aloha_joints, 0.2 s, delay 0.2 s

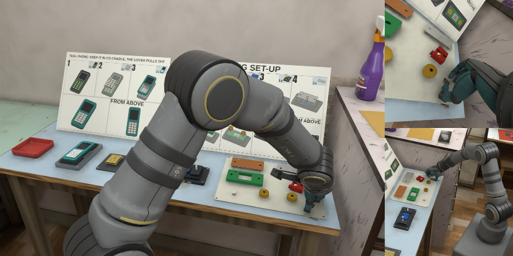R joints 27 29 -3 106 56 17 -70, 515 -202 -3, 1 0 -100, 99 -16 1, 11, tips 15 23 90, 14 56 91, 5 37 63. Torso joints 429. Base. Camera -111 -244 504, 75 47 -46, 53 -85 -1
[0.472, 0.504, -0.054, 1.849, 0.969, 0.289, -1.222, 0.14, 0.015, 0.023, 0.090, 0.014, 0.056, 0.091, 0.005, 0.037, 0.063, 0.429, 0.000, 0.000, 0.000]

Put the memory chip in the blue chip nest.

[0.471, 0.509, -0.055, 1.848, 0.968, 0.289, -1.221, 0.07, 0.014, 0.027, 0.090, 0.014, 0.052, 0.092, 0.005, 0.037, 0.063, 0.428, 0.000, 0.000, 0.000]
